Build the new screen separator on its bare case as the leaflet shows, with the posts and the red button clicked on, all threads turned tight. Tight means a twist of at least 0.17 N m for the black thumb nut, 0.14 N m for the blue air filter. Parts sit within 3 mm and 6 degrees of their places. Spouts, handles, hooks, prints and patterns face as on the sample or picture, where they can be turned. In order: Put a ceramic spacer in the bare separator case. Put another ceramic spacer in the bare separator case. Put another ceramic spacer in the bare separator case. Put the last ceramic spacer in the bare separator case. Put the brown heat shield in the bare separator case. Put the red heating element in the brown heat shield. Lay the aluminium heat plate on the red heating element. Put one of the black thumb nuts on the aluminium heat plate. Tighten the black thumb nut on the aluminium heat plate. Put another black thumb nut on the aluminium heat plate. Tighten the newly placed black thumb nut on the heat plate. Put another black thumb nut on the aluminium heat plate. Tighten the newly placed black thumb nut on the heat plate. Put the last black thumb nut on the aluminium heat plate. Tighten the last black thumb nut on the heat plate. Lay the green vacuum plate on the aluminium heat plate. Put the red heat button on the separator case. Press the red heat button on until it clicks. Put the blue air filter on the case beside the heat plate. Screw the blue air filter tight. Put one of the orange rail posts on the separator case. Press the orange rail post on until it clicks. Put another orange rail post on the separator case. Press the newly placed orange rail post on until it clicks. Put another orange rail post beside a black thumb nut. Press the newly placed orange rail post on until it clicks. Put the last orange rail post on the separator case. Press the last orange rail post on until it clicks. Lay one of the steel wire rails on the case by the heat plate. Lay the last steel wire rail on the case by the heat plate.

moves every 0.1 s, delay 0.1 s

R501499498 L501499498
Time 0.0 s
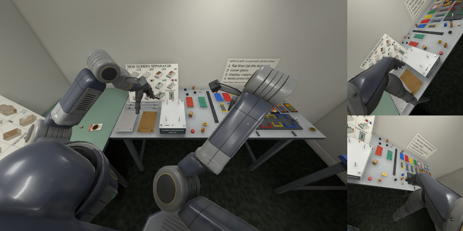C545 R557585328500600500541500591096t515488623i521606624m504606625r487607622l472604602e503584268 L469586351500600500458500409096t515512623i521394624m504394625r487393622l472396602e400581303 E525545

R501499499
R501499500501500500500
R501497502502499501500 L500499499
R502495503504499501500e505502504
R503493505505499501500e507505505
R504491507506498501500e510505507
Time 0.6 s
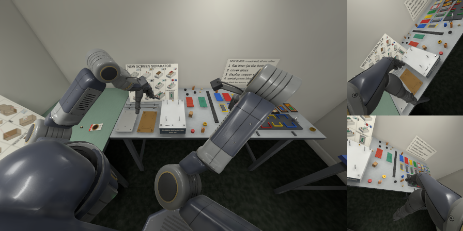C545 R557584329499600504541497591096t515488623i521606624m504606625r487607622l472604602e504584269 L469586351500600500458500409096t515512623i521394624m504394625r487393622l472396602e400581303 E525545

R505489509507497501500e511504508
R506488510508497501500e511505508
R505485511510497501500e514506509
R505483512511496501500e517507510
R506481512511495501500e519506511
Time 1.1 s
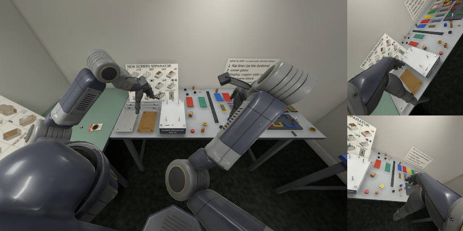C545 R559577336497598519536484592096t515488623i521606624m504606625r487607622l472604602e510587273 L469586351500600500458500409096t515512623i521394624m504394625r487393622l472396602e400581303 E525545

R506480512512494501500e521507511
R505479511513493500500e522508510
R504477510513492500500e524509510
R503476508513491500500e527509510
R502476506513491499500e530509509
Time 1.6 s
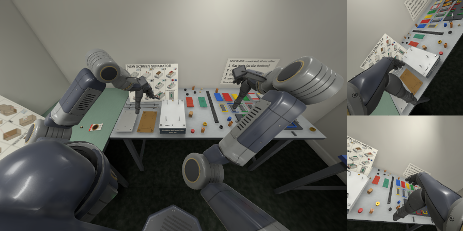C545 R561566344493592538525465590096t515488623i521606624m504606625r487607622l472604602e522590279 L469586351500600500458500409096t515512623i521394624m504394625r487393622l472396602e400581303 E525545

R502475504513490498500e531509508
R502476502513489497500e534509507
R503477499513488495500e539510505
R505477496512488494500e544509504
R508480493510489492500e548507502
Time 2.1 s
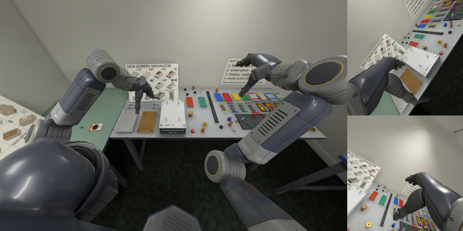C545 R562552347489580558502442581096t515488623i521606624m504606625r487607622l472604602e541595283 L469586351500600500458500409096t515512623i521394624m504394625r487393622l472396602e400581303 E525545

R513483490508490489500e551505499
R518487489506492487500e552502496
R522492488504495487500e553501492
R525497487502497486500e553501487
R527501486500498485500e552499483
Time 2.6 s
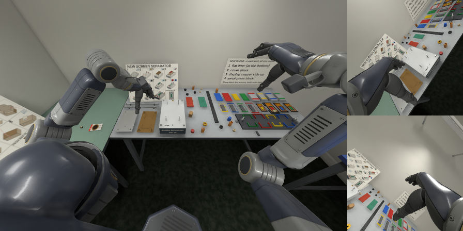C545 R572545342498575566477436573096t515488623i521606624m504606625r487607622l472604602e568597282 L468586351500600500458500409096t515512623i521394624m504394625r487393622l472396602e399581303 E525545

R527505485498498486500e551498479
R528510485496498486500e548498475
R528514484494498487500e547497470
R528518482492498489500e544497466
R529522479491498490500e540497463
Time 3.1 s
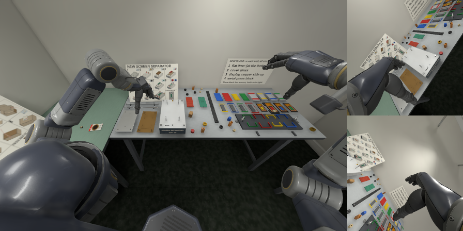C545 R587550335516578560458450576096t515488623i521606624m504606625r487607622l472604602e596596269 L468586351500600500458500409096t515512623i521394624m504394625r487393622l472396602e399581303 E525545

R529525478490498492500e536498460
R528528476489499494500e532497458
R528529474488499495500e527498457
R526530472488499497500e523496456
R525530470487499499500e520496455
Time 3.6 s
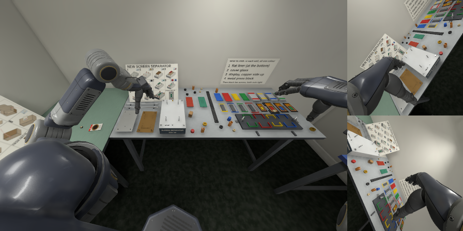C545 R603566322526586544451473582096t515488623i521606624m504606625r487607622l472604602e615595247 L468586351500600500458500409096t515512623i521394624m504394625r487393622l472396602e399581303 E525545

R523530468488500500500e515496456
R521529467488500502500e511497457
R518528467489500503500e508496457
R516526467490501504500e505495459
R513524467490501505500e502497462
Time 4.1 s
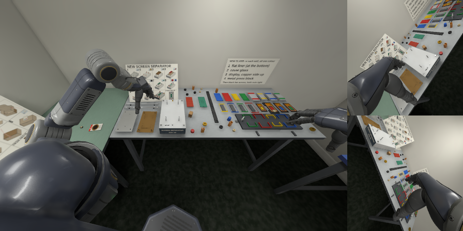C545 R614583304524594524451490586096t515488623i521606624m504606625r487607622l472604602e622594223 L468586351500600500458500409096t515512623i521394624m504394625r487393622l472396602e399581303 E525545

R511523467491501506500e500496464
R509521469492501506500e498496466
R507518471493502506500e497495469
R505516473494502507500e495497472
R503515475495501507500e494499475
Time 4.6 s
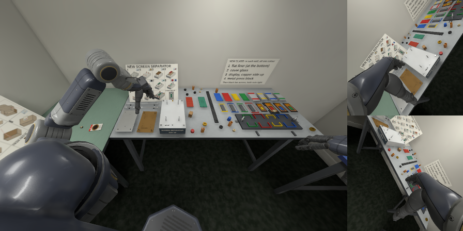C545 R619595287513599509454498589096t515488623i521606624m504606625r487607622l472604602e622592203 L468586351500600500458500409096t515512623i521394624m504394625r487393622l472396602e399581303 E525545

R502513477495501506500e495498479
R501510480496502505500e495498482
R501508483497502504500e495498484
R500506486498501504500e496497488
R500505489498501503500e497498491
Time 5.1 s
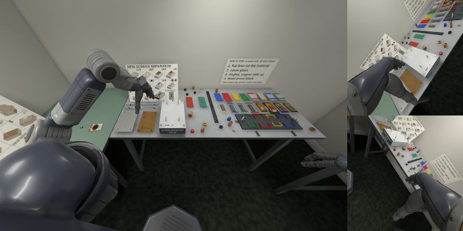C545 R620601276503600501456500590096t515488623i521606624m504606625r487607622l472604602e618591191 L468586351500600500458500409096t515512623i521394624m504394625r487393622l472396602e399581303 E525545

R499503492499501502500e498498495
R499502495
hold
hold
hold
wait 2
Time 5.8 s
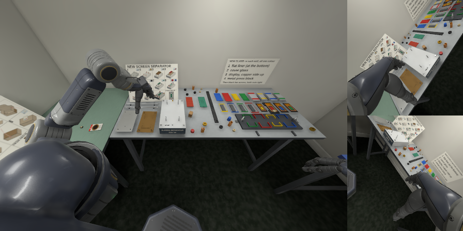C545 R620602273500600500457500590096t515488623i521606624m504606625r487607622l472604602e617591187 L468586351500600500458500409096t515512623i521394624m504394625r487393622l472396602e399581303 E525545

R499499498
hold
R499499499
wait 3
B504500503
B512500509
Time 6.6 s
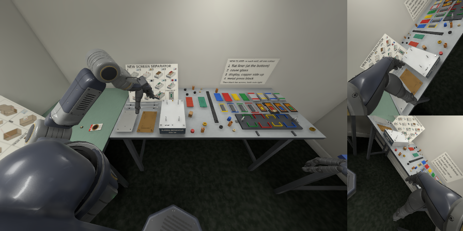C545 R620602273500600500457500590096t515488623i521606624m504606625r487607622l472604602e617591187 L468586352500600500458500409096t515512623i521394624m504394625r487393622l472396602e399581304 E525545

B521501516
B530501523
B538501529
R500500502 B544502534
B549503538
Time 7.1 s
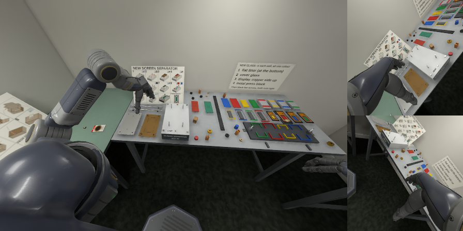C545 R620602273500600500457500590096t515488623i521606624m504606625r487607622l472604602e616591184 L469586352500600500458500409096t515512623i521394624m504394625r487393622l472396602e399581303 E525545

B553503542
B557503544
B558503545
B558503545
B557503544
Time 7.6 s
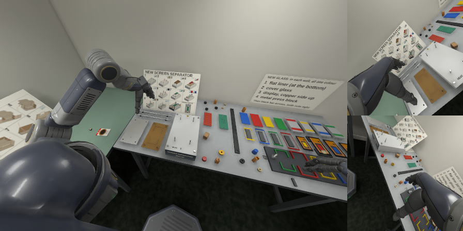C545 R620602273500600500457500590096t515488623i521606624m504606625r487607622l472604602e615591182 L468586352500600500458500409096t515512623i521394624m504394625r487393622l472396602e399581302 E525545

R498499498500500500500 B554503542
B550503539
B544502535
B538502530
B531501524
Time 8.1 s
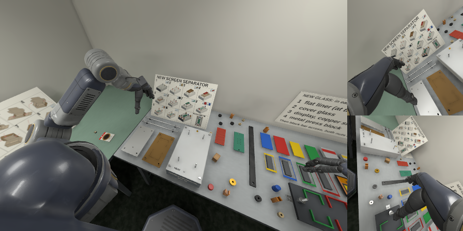C545 R620602272500600500457500590096t515488623i521606624m504606625r487607622l472604602e616591183 L468586351500600500458500409096t515512623i521394624m504394625r487393622l472396602e399581302 E525545

B523500517
B513500510
hold
hold
hold
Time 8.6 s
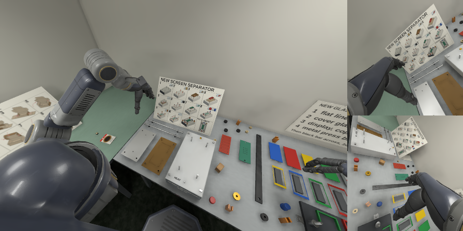C545 R619602272500600500457500590096t515488623i521606624m504606625r487607622l472604602e616591186 L468586351500600500458500409096t515512623i521394624m504394625r487393622l472396602e398581302 E525545

hold
hold
hold
hold
hold
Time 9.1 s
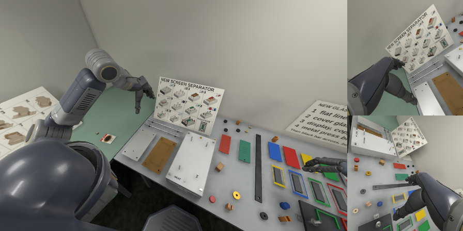C545 R620602273500600500457500590096t515488623i521606624m504606625r487607622l472604602e617591187 L468586352500600500458500409096t515512623i521394624m504394625r487393622l472396602e399581303 E525545

hold
hold
E497501
E478505
E448511
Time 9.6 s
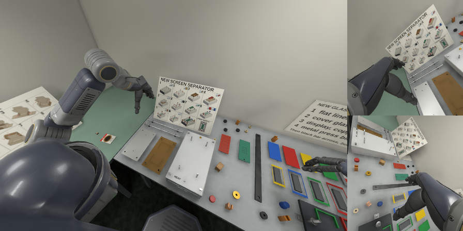C545 R619602274500600500456500590096t515488623i521606624m504606625r487607622l472604602e617591188 L467586351500600500459500409096t515512623i521394624m504394625r487393622l472396602e398581303 E524545

E418518
E402522
E406521
E431515
hold
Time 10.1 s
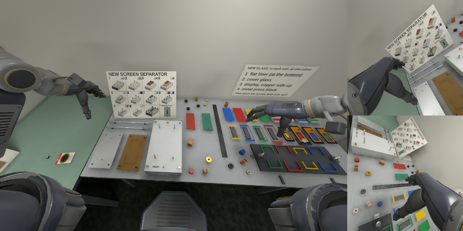C550 R589600320500600500423500563096t515488623i521606624m504606625r487607622l472604602e623589242 L419584327500600500501500400096t515512623i521394624m504394625r487393622l472396602e377579254 E499551

hold
hold
hold
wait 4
Ri501500500r500489501l500498501
Ri502500500m501500500r500458494l502476507
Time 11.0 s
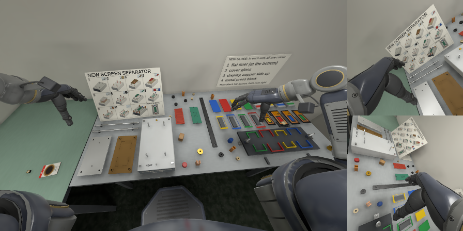C551 R581600328500600500417500556096t515488623i521606624m504606625r487606622l472604602e622588253 L410583319500600500510500401096t515512623i521394624m504394625r487393622l472396602e375578243 E494552

Ri502500500m502500500r502437467l506446496
Rm502500500r503450448l507440468
Rl505462455
Rl501489465
Rl500500486
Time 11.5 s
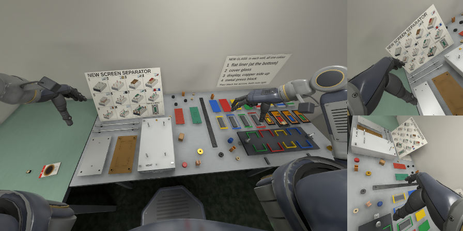C551 R581600328500600500417500556096t515488623i523606624m506606625r490539572l479537570e622588253 L410583319500600500510500401096t515512623i521394624m504394625r487393622l472396602e375578243 E494552

Rt500501500i500498501m500499500r500501495l500501494
R497501500t500509501i500488501m500491500 L500501499500501500500
R493502502500498500500t500511501i500486501m500488500 L499502498500502500500
R485506506500496500500t500514501i501489500m500488500 L498506497500505500500
R476511510500495500500t500512500i501490500m500488500 L497510495500509500500
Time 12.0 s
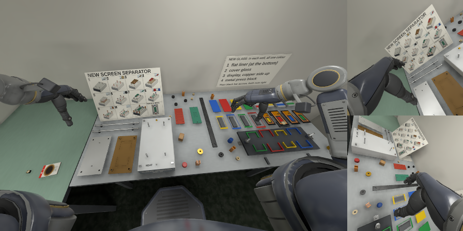C551 R579601329500600500416500555082t515497624i523592626m506596625r490540566l479539560e621588254 L410584319500600500508500400096t515512623i521394624m504394625r487393622l472396602e375579242 E494552

R467515514500493500500t500512500i500489500m500488500 L496514494500513500500
R461517517500491500500t500513500i500489500m500488500e492504529 L495517493501515500500
R458520518501490500500t500512500i500489500m500488500e490503531 L495519493501516500500
R457521518501490500500t500506500i500497500m500497500e487504532 L494520492500517500500
R458521518501490500500t502525495i499487498m500488497r500500497l501501498e484505533 L494520492500517500500
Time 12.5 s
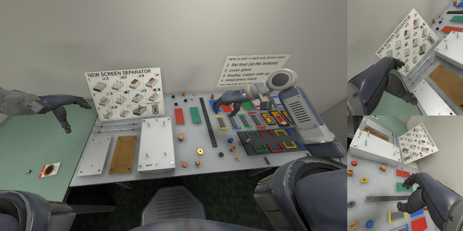C551 R559610338500600500409500541046t515516624i524576626m506578625r490540566l479539560e618591267 L408593316500600500481500402096t515512623i521394624m504394625r487393622l472396602e378589235 E494552

R458521518500490500500t500502500i500498500m500496500r500500499l500501500e482505534 L494521492500517500500
R458521518500490500500t501512497i499491498m500491498r500500499l500500499e480504534 L495521492500518500500
R458521519501491501500t499490502i500504501m500502502r500500501l500500501e478502533 L495521492500518500500
R457521519501490501500t499493501m500503501r500500501 L495520493500517500500
R456521519501490500500i501505501 L495520493500516500500
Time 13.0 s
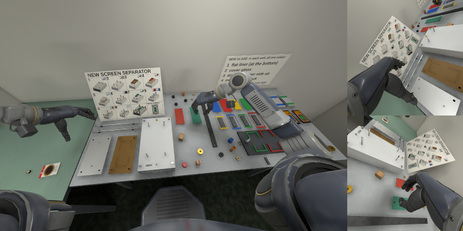C551 R535622349500600499403500523031t516525624i523571625m506571625r490540565l479539559e608593286 L405605312500600500450500413096t515512623i521394624m504394625r487393622l472396602e383598230 E494552

R456521519501490500500 L495519493500515500500
R458521519501490500500 L496517494500513500500
R458521518500490501500 L498512495500509500500
R458521518500491501500e461496527 L499507496500505501500
R461521517501491500500 L500503498500503501500
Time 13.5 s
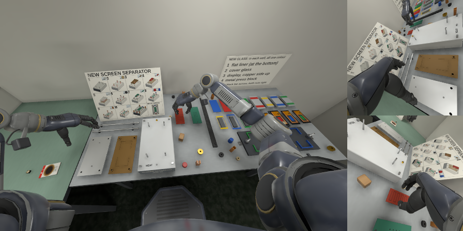C551 R511634359500600499400500503039t515520624i524574626m506574625r490540566l479539560e589594303 L403614309501600500432500427096t515512623i521394624m504394625r487393622l472396602e386603228 E494552

R465520516501492500500 L500501499
R473518512501494501500
R482516508501496501500
R491512504501497500500
R497506501
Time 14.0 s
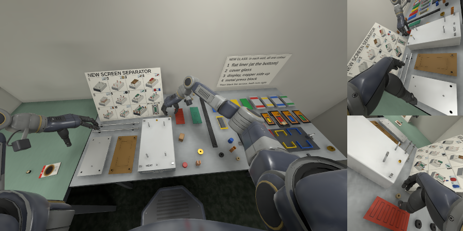C551 R496645366500600499400500491039t515520624i524574626m506574625r490540566l479539560e570593312 L403615309500600500430500428096t515512623i521394624m504394625r487393622l472396602e387603228 E494552

R501502499
hold
hold
L501499499
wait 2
R502499499 L502498498
hold
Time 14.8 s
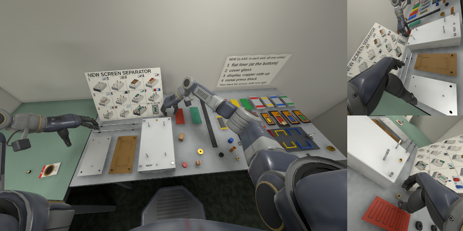C551 R496646367500600500400500490039t515520624i524574626m506574625r490540566l479539560e568593312 L403615309500600500430500428096t515512623i521394624m504394625r487393622l472396602e386603228 E494552

hold
R501500499t500501500i500498500m500499500
R501503499t500505500i500494500m500495500
R501508499
R501513500t500504500i500494500m500495500
R500515500t500504500i500494500m500495500
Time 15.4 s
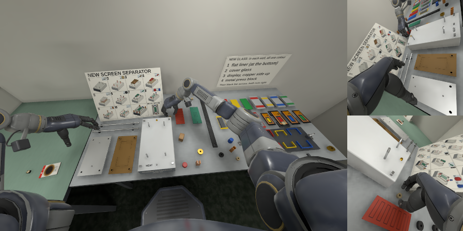C551 R496647367500600500400500490033t515523624i524570626m506571625r490540566l479539560e568594312 L403614309500600500430500428096t515512623i521394624m504394625r487393622l472396602e386603228 E494552

R500512499i500494500m500495500
R501507499t500504500i500494500m500495500
R501502499t500504500i500494500m500495500
Rt500504500i500494500m500495500
Rt500504500m500495500
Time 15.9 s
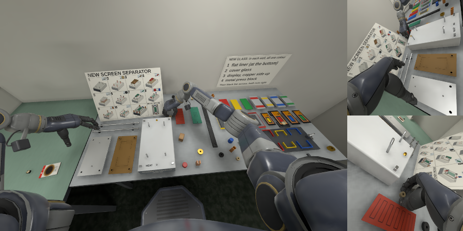C551 R496654367500600500400500490018t515529624i524560626m506563626r490540566l479539560e566596311 L403614309500600500430500428096t515512623i521394624m504394625r487393622l472396602e386603228 E494552

Rt500504500m500495500
Rt500501499i499497499m500499499
Rt501505498i499495498m500499498r500500498l500500498
Rt501508498i499494498m500498498r500500497
R501496498l501500497
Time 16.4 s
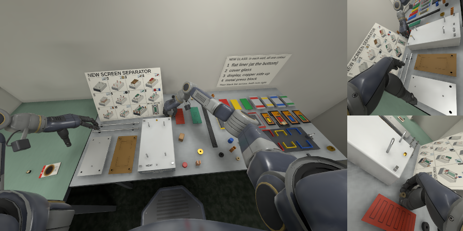C551 R496653367500600500400500490011t515531624i524556626m506558625r490540565l479539559e566596311 L403614309500600500430500428096t515512623i521394624m504394625r487393622l472396602e386603228 E494552

R501490497t501508498r500500497
R500480494t501508498i498494498m500497499r500500497l501501498e508492502
R498470489r500500497l500500498e512490502
R496462482r500500497l500500498e515490501
R494459475e516490500
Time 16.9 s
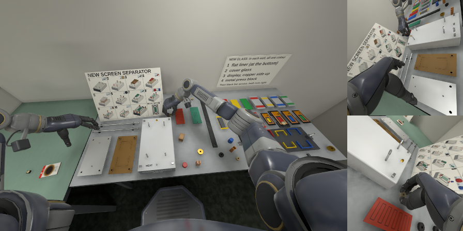C551 R495645364500600500400500490009t515533624i524556626m506558624r490540561l479540555e570593311 L403615309500600500430500428096t515512623i521394624m504394625r487393622l472396602e386603228 E494552

R492460468t502508498r500501497l500501498e515492499
R490464463t502510497i499493498m500496499l500501498e513494498
R490471462t502511497l500501498e511495498
R491479463t502512496i498492497r499501499l500501498e508497498
R493489470i498492497m500496498e506501497
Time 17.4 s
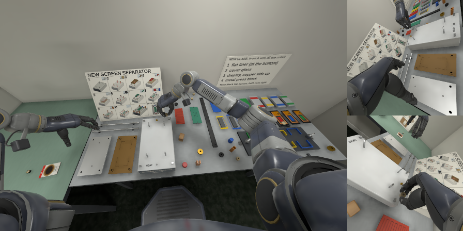C551 R490625347500600501400500491009t515533624i524556626m506557625r491541557l479541552e578589311 L403614309500600500430500428096t515512623i521394624m504394625r487393622l472396602e386603228 E494552

R495497480r499501499e502503498
R498502490t502511497r500502499e501503498
R500503496499500501500
R501502499
R501501499
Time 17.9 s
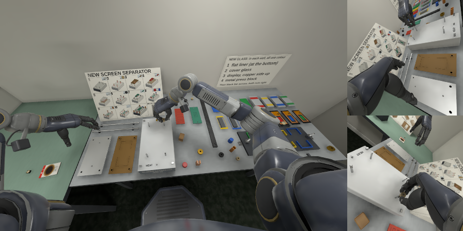C551 R488624338500600500400500491009t515533624i524556626m506557625r490543556l478542551e580590310 L403614309500600500430500428096t515512623i521394624m504394625r487393622l472396602e386603228 E494552

hold
hold
R501501499
R501502499
R501503500501500499500
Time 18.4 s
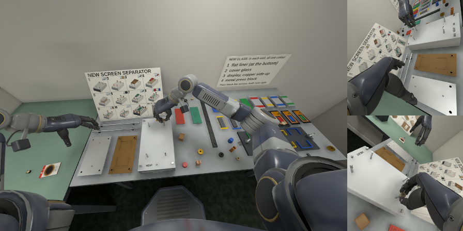C551 R488624338500600500400500491009t515533624i524556626m506557625r490543556l478542551e580591309 L403614309500600500430500428096t515512623i521394624m504394625r487393622l472396602e386603228 E494552

R501504500
R500505499
R501505499
hold
R501500499
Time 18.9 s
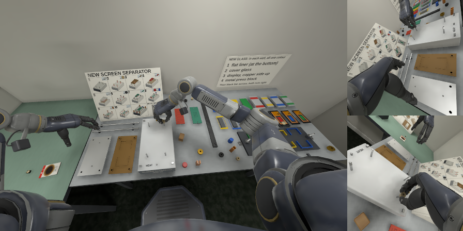C551 R488627338501600500400501491009t515533624i524556626m506557625r490543556l478542551e580591309 L403614309500600500430500428096t515512623i521394624m504394625r487393622l472396602e386603228 E494552

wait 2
R501504499
R501510499
R501516499
R501518499
R501514499
